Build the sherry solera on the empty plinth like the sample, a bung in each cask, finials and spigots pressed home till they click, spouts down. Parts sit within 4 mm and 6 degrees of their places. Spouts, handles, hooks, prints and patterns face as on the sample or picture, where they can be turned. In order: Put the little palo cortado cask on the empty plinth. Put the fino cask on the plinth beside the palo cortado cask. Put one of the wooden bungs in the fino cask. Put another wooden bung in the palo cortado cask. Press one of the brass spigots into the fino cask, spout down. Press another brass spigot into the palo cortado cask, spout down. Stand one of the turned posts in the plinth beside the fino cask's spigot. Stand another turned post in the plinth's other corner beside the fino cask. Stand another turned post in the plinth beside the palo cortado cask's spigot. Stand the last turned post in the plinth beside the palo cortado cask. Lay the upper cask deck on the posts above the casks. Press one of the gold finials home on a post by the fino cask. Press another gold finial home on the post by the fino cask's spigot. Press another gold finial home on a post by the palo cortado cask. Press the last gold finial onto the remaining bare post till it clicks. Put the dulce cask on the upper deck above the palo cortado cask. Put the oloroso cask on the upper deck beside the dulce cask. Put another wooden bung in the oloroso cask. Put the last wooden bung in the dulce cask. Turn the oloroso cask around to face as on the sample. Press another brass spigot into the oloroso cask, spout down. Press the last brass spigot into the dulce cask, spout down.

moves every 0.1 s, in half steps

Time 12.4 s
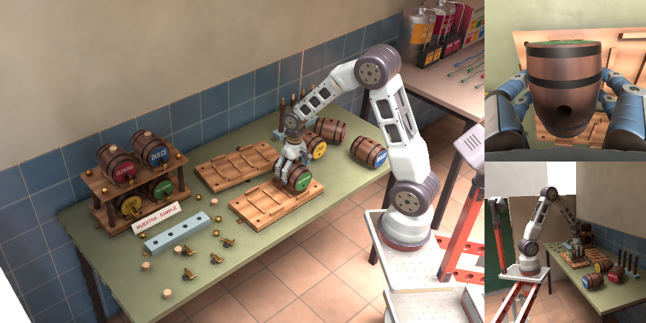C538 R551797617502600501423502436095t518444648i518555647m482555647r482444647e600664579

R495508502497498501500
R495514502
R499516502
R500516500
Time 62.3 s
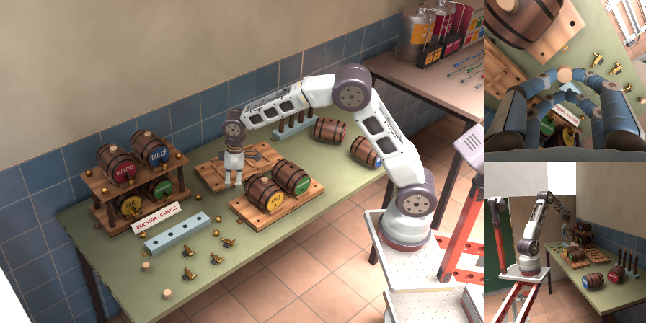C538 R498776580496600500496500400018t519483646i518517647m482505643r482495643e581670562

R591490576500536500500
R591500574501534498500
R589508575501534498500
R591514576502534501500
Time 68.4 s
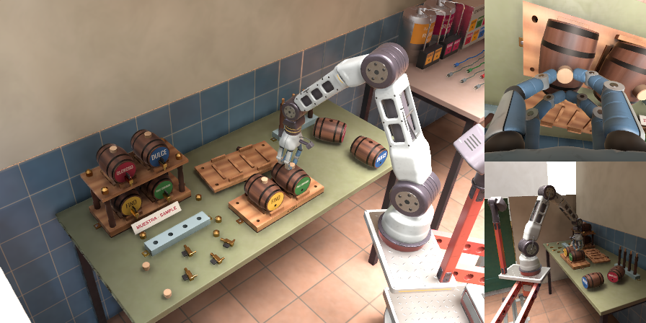C538 R547788620496600503443500418021t518482646i518519646m482507643r482493643e604662576

Rt500500499m500500499r500500499
Rt500499500i500500499m500500499r500500499
Rt500495500i500504500m500505500r500495500
Rt500491501i500508500m500514502r500486502
Ri500508500m500515503r500485503
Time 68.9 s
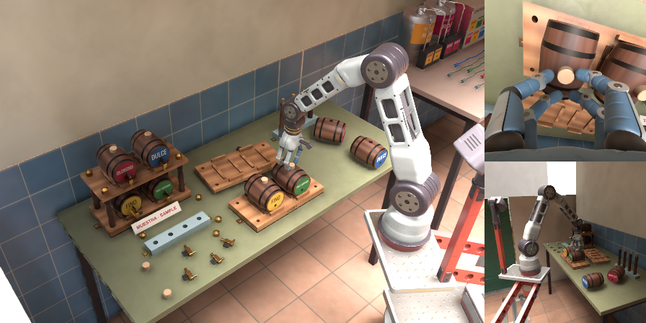C538 R547788620496600503443500418034t518475646i518524646m482515644r482485644e604662576

Rt500497501i500504501m500513503r500488503
Rt500501500i500500501r500493502
Ri500499500m500504501r500496501
Rt500501500
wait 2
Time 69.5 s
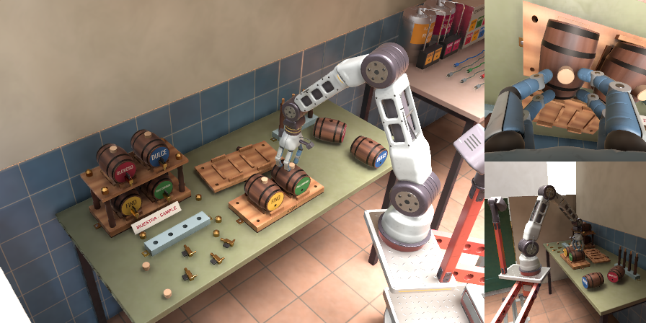C538 R547788621496600503443500418036t518474647i518526646m482525646r482475646e604662576

hold
R498480499t500496500i500504500m500504500r500496500
R497460497500504500500t500493500i500507500m500508500r500492500
R489448486500508500500t500490500i500510500m500511500r500489500
R477452472498514499500t500489500i500511500m500511500r500489500
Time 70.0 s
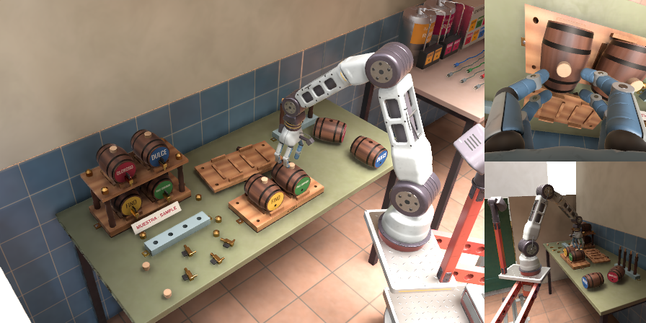C538 R546781620496600503441500420048t518468647i518532646m482532646r482468646e607660574

R461460450498522499500m500508500r500492500
R448472430498530499500
R437484416498536499500
R434492413497538501500
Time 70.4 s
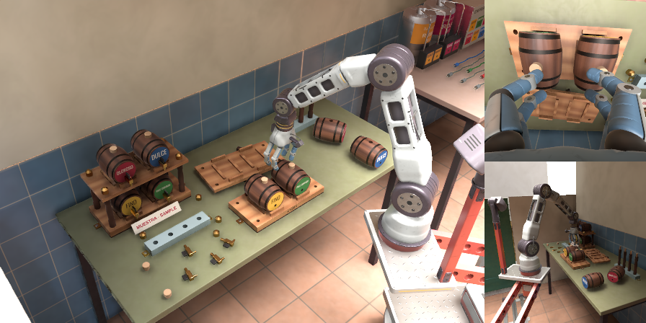C538 R536775607497600503426500433064t518460647i518540646m482539646r482461646e605659568

R435498416497540501500
R440500420497540501500
R443500423497540501500
R444500424497540501500
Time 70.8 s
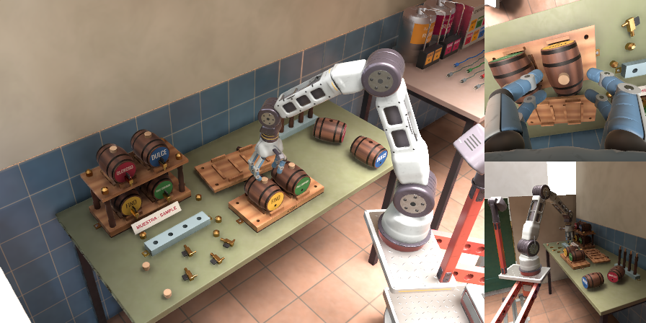C538 R524775591498600503411499455064t518460647i518540646m482540646r482460646e599661563

R444500426497540501500
R445502427497540501500
R448502430497542501500
R448504430497542501500
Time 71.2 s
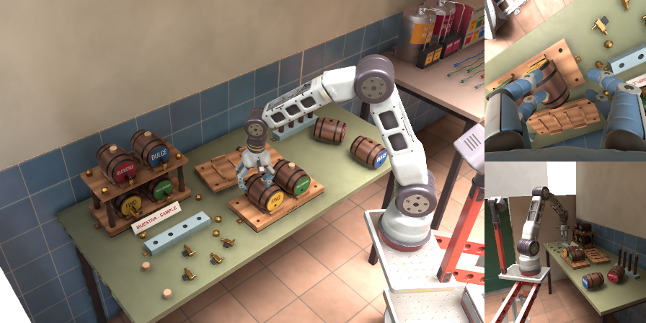C538 R513775576498600503402499482064t518460647i518540646m482540646r482460646e592663558

R447508432497540501500
R448514430497540501500
R449524433497540501500
R451532434497540501500
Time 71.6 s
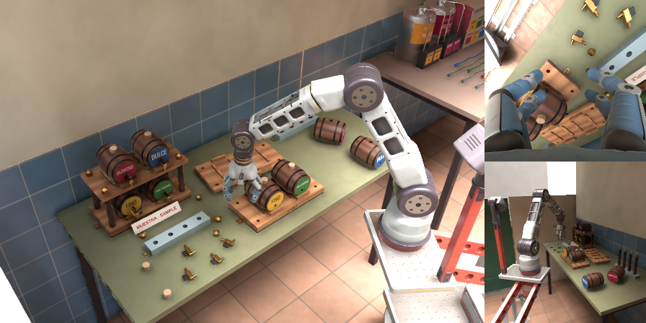C538 R502777562499600502401499511064t518460647i518540646m482540646r482460646e584668554

R452540436498540499500
R453548439498540499500
R454558442498540499500
R458566443497540501500
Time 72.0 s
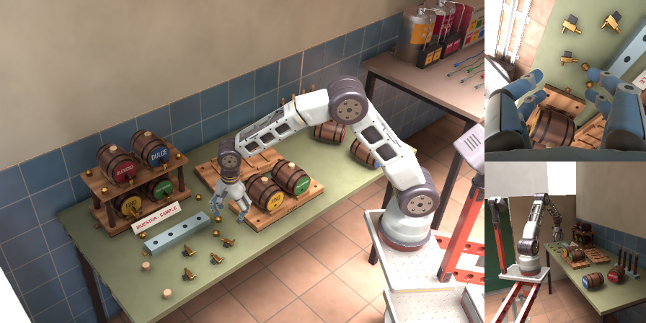C538 R493787550500600501407500538064t518460647i518540646m482540646r482460646e573675549

R459574444499540502500
R459580444500540500500
R460580447500536500500
R462574452498532499500
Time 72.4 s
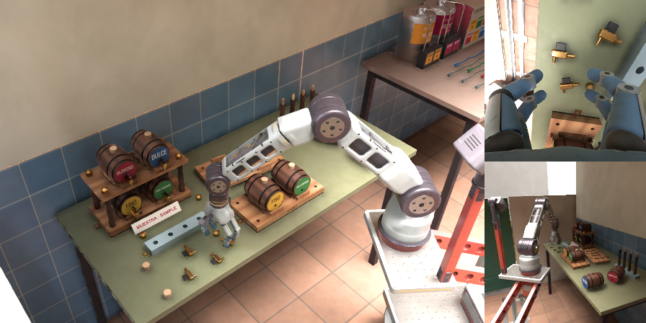C538 R484802539501600501421500562064t518460647i518540646m482540646r482460646e561687543

R468562459499526502500
R474554466499520502500
R481538474499512502500
R486528483500508500500
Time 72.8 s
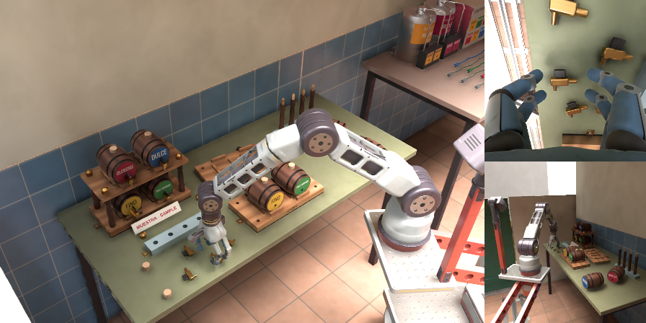C538 R478813532500600501431500572064t518460647i518540646m482540646r482460646e554696539

R493514490
R497506497500502500500
hold
hold
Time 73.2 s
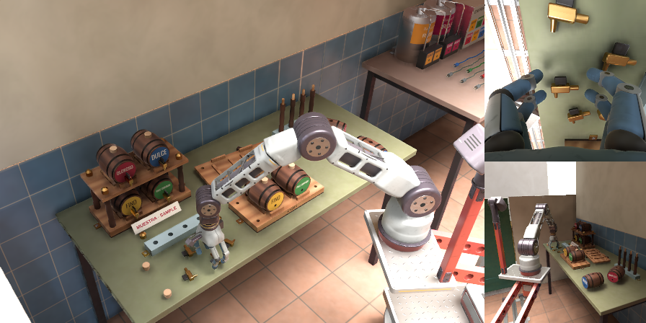C538 R477815531501600501433500574064t518460647i518540646m482540646r482460646e553698538

hold
R502504501
R503510499
R503516499
R501518498
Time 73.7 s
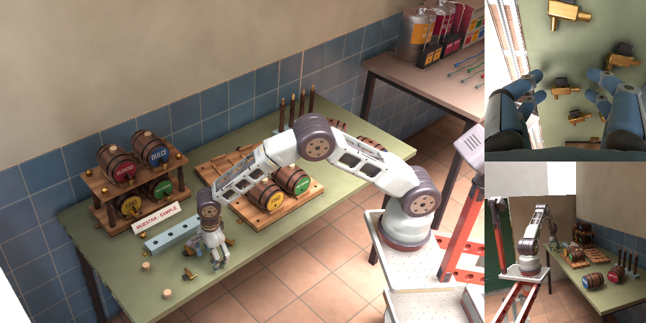C538 R478817530501600501433500574064t518460647i518540646m482540646r482460646e553698538

R500518500
R500516500
R500512500
R500508500
